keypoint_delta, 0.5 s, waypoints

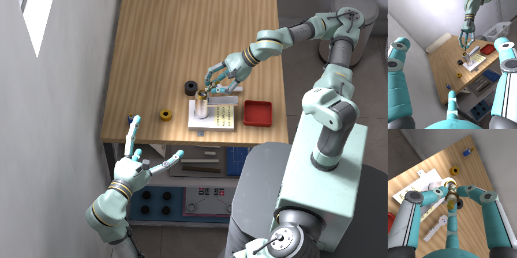R 80 1357 1124, -70 71 -11, -39 -24 89, 18, tips 0 -17 146, 15 8 146, -16 9 146. L -95 1199 793, 41 7 91, 91 2 -42, 142, tips 0 82 147, 71 -41 147, -71 -41 147. Base. Camera 1535, 1 82 57, 100 -1 0

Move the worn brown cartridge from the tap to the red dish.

R528470500550535516567552493t500511495i487493493m516492492 L499500500 B500500500
